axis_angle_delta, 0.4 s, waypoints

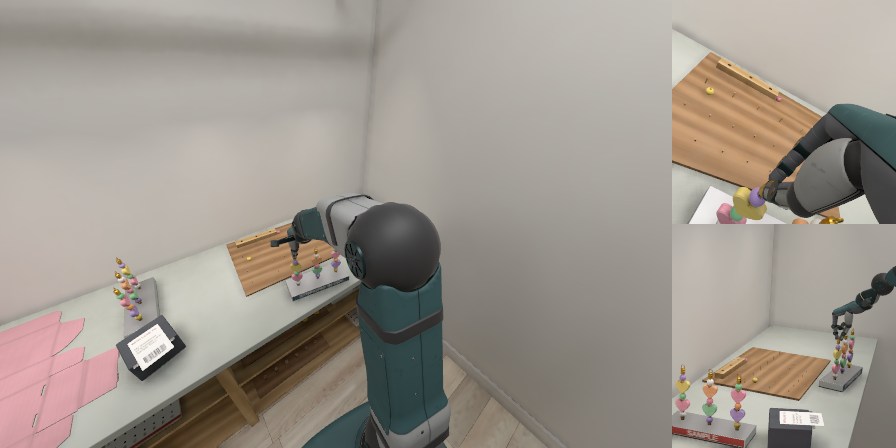R 604 17 190, 6 10 -99, 99 -15 4, 0, tips 15 38 124, 17 53 125, 7 43 73. Base. Camera 20 135 717, 74 -35 -57, -43 -90 0

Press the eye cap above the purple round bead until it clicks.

position: 0.0 0.1 0.0; rotation: 0.72 0.02 0.69 0.1; thumb: 0.1 0.7 -0.2; index: 0.1 -0.6 -0.2; middle: 0.0 0.0 -0.5
base: 0.0 0.0 0.0
